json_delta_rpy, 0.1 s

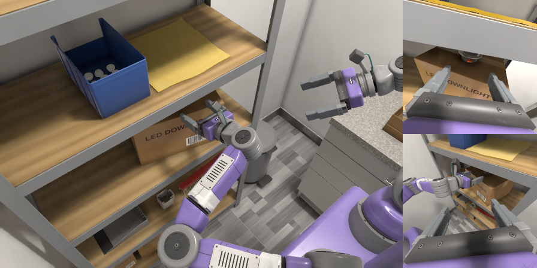R 354 -108 362, 61 62 -49, 75 -66 8, 94. L 591 84 244, 96 -1 -26, -1 -100 0, 87. Camera 85 468 933, 49 -39 -78, -62 -78 0

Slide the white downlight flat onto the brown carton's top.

{"left": {"position": {"x": -8.8, "y": -0.3, "z": 0.1}, "rotation": {"roll": -0.2, "pitch": 2.6, "yaw": 0.0}, "grip": 1.00}}
